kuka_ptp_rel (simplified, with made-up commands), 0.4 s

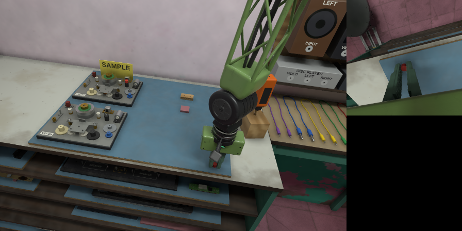R joints -3 40 134 -1 6 51, 633 33 9, 0 0 -100, 73 69 0, 13. Torso joints 619. Base. Camera 386 444 556, 58 -52 -62, -62 -78 8

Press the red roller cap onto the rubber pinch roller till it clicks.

PTP_REL {A1 -0.10, A2 -1.96, A3 -0.66, A4 0.36, A5 2.63, A6 -0.76}
GRIP(0.4)
